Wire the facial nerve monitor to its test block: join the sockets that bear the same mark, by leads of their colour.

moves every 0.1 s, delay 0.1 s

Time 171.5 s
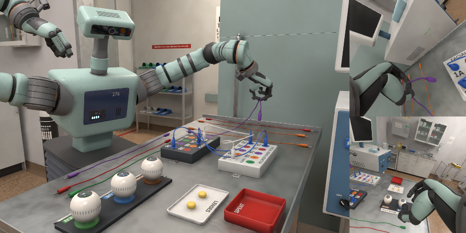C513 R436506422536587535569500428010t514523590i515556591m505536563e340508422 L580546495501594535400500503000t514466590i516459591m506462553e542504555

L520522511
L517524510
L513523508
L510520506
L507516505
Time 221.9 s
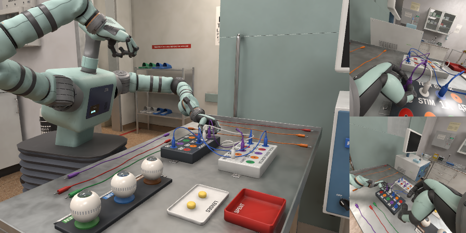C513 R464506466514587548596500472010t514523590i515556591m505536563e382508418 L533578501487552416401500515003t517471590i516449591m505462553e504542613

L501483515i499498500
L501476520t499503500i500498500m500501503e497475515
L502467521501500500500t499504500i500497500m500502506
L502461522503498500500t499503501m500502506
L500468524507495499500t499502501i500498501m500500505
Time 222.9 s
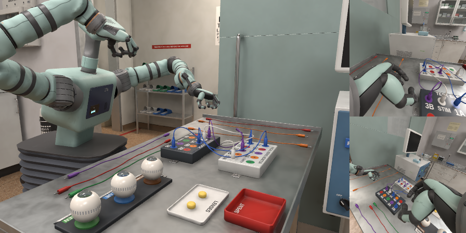C513 R464506466514587548596500472010t514523590i515556591m505536563e382508418 L535557523502571430400499497010t515477591i515444592m505463562e497512626

L498498524516489501500
L498497525516489502500
L498498526515489503500
L499498527515489503500
L499498527515489504500
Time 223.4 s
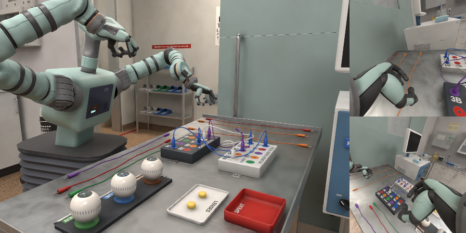C513 R464506466514587548596500472010t514523590i515556591m505536563e381508418 L535556539511589456403500475010t515477591i515444592m505463562e493502625

L499498527514489505500
L500498528514489505500
L500498528514489505500
L500498528514489506500
L500499529514489507500
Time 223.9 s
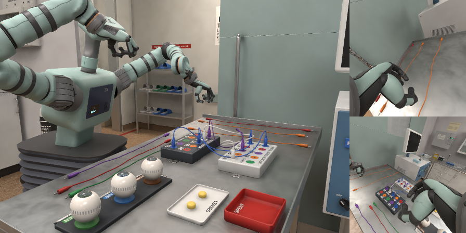C513 R464506466514587548596500472010t514523590i515556591m505536563e381508418 L535556554509597479410499457010t515477591i515444592m505463562e490496623

L500499529514489508500
L500500529513489508500
L500501529513490508500
L501503530513490508500
L501505529512489509500
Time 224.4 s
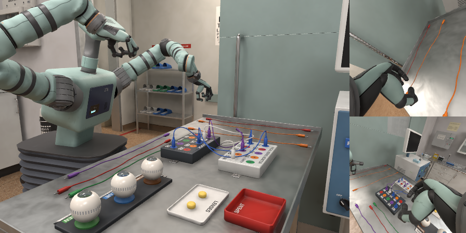C513 R464506466514587548596500472010t514523590i515556591m505536563e381508418 L535557570496600504420499440010t515477591i515444592m505463562e489492621

L500507529511489510500
L500511529511489510500
L501515530510489510500
L501520529510490510500
L500524529509490511500
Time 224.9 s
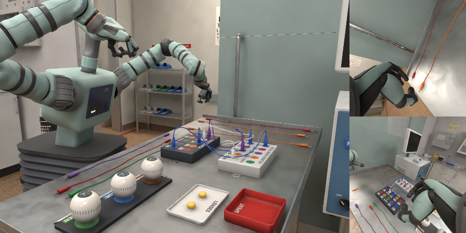C513 R464506466514587548596500472010t514523590i515556591m505536563e381508418 L535564587474594521435499424010t515477591i515444592m505463562e492494617

L500526524507491509500
L500526519506493507500
L500521514504496505500
L499515508502497503500
L499507504
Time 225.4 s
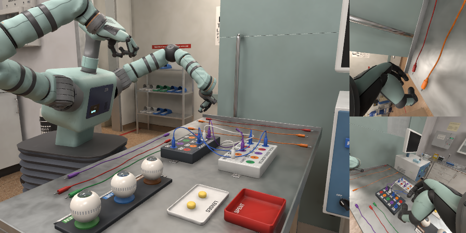C513 R464506466514587548596500472010t514523590i515556591m505536563e381508418 L535577598458587527445500416010t515477591i515444592m505463562e496502614

L499501502
hold
hold
L499500500502501502500
L499502500503501505500
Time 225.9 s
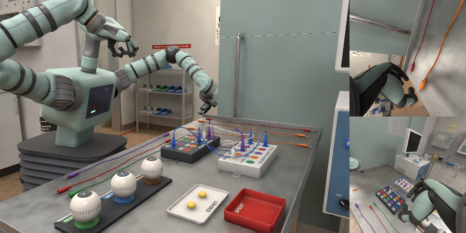C513 R464506466514587548596500472010t514523590i515556591m505536563e381508418 L535578598456585528446500416010t515477591i515444592m505463562e497502614

L499505500504501507500
L498508501506501509500
L498510500507502510500
L498512500507502510500
L498513500506502509500
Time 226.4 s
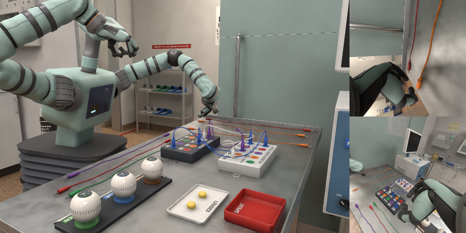C513 R464506466514587548596500472010t514523590i515556591m505536563e381508418 L534583598443573539444500417010t515477591i515444592m505463562e501508605

L498513501504501507500
L498511502502501504500
L498507501501500501500
hold
L499500501
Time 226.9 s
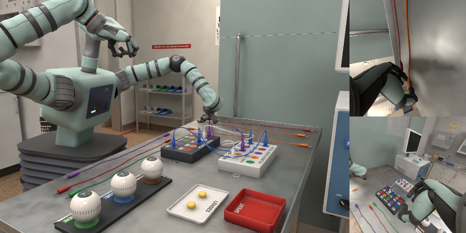C513 R464506466514587548596500472010t514523590i515556591m505536563e381508418 L533588598439567543443500418010t514477590i515444592m505463562e502513601

hold
Lt500498499i500502499
Lt501494498i501506498m500500498
Lt501490496i501510496m500500497
Lt501490496i501509496
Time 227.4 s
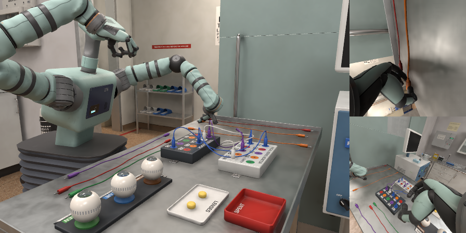C513 R464506466514587548596500472010t514523590i515556591m505536563e381508418 L533589598439567542443500418003t515471588i515449590m505463560e502513601

Lt501488495i502511495m500500497
Lt501488494i502511494
Lt501492496i501508496m500500497
Lt501495497i501506497
Lt501497499i501505498m500500498
Lm500500498
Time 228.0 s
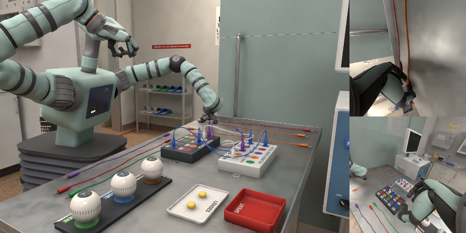C513 R464506466514587548596500472010t514523590i515556591m505536563e381508418 L533589598439567542443500418001t515470589i515450590m506463556e502513601

Lt501494498i501507498m500500498
L499495500499502499500t501492497i502509497m500500498
L498487499498503497500t501490496i502510495m500499498
L497478496496505494500t501493497i501507496
L496471491493507492500e491479516
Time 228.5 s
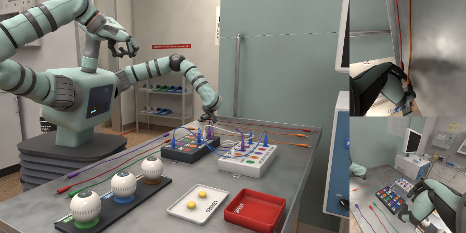C513 R464506466514587548596500472010t514523590i515556591m505536563e381508418 L533584597444571543439500421001t515470590i516450591m506462553e501508604

L496469486492509490500
L496469482491510489500t501490495i502509494
L495471477490510490500t501489494i502511493
L495472475490510491500t502487493i503512492
L495474473489510491500t502485491i503514491
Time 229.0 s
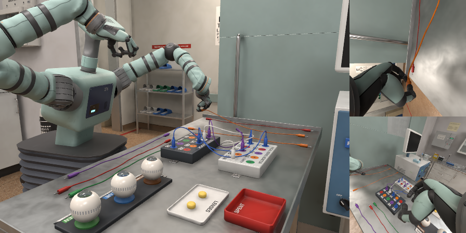C513 R464506466514587548596500472010t514523590i515556591m505536563e381508418 L532570587465586538426500432001t515470590i515450591m506462552e494496612

L494475472488510491500t502484490i504515490
L494477471488510491500t501485491i503514491
L495479471488509491500t501489495i502510494
L495481470488510492500t500494497i501507496e498499504
L494483469487510493500
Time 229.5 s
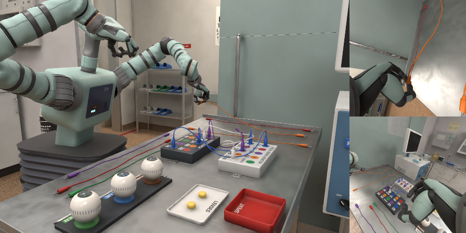C513 R464506466514587548596500472010t514523590i515556591m505536563e381508418 L530558570487597522415501448001t515470590i515450591m506462552e490491615

L494486468487510494500t500492496
L495487467487510494500t501490495i502509495
L494489467486510494500t501489494i502511493
L494491466486510494500t502487493i503513492
L495493466486511495500t501485492i503514491
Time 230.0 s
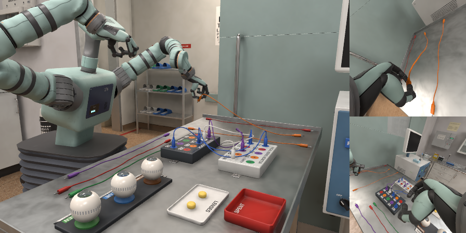C513 R464506466514587548596500472010t514523590i515556591m505536563e381508418 L528551551501600499406501465001t515470590i515450591m506462552e490491615

L495495465485511496500t502484490i504515489
L495497464485510497500
L495498464485510497500t502482490i504517489
L495500464485510497500
L496502464485511498500
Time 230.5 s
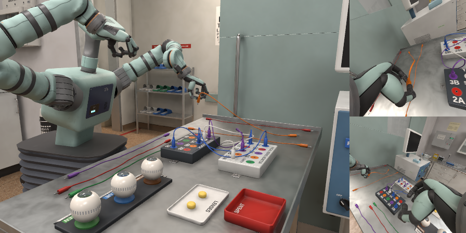C513 R464506466514587548596500472010t514523590i515556591m505536563e381508418 L525550529505596471401501484001t515470590i515450591m506462552e494496612

L496506465484511499500
L496509467484510499500
L497514469485510499500
L497520470485511500500
L498525476486510501500
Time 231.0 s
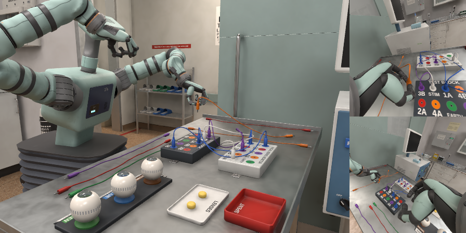C513 R464506466514587548596500472010t514523590i515556591m505536563e381508418 L523555509498584446400501504001t515469590i515450592m506462552e501510608

L499528484488507501500
L499527491491505501500
L499521498494504500500
L499513501497502500500t501486492i503514491
L499505501t500491495i502511494m500500499
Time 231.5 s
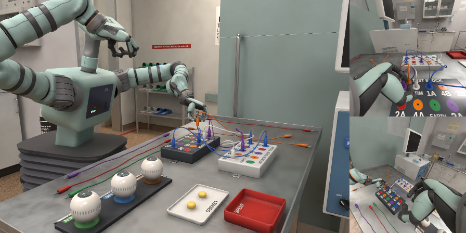C513 R464506466514587548596500472010t514523590i515556591m505536563e381508418 L522568502490574433401501515001t515469590i515450592m506462552e504524608

Lt500493496i502509495
hold
Lm500500501
hold
hold
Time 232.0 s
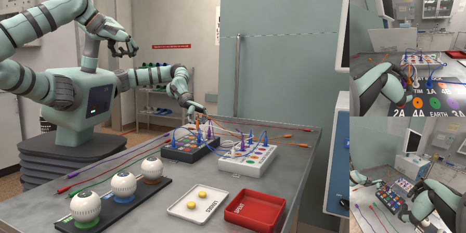C513 R464506466514587548596500472010t514523590i515556591m505536563e381508418 L522568502490574433401501515001t515470590i516450592m506462552e504525608

L497499500
L494500499501500499500
L490502497502500498500
L487504496503500498500
L488506496503500498500
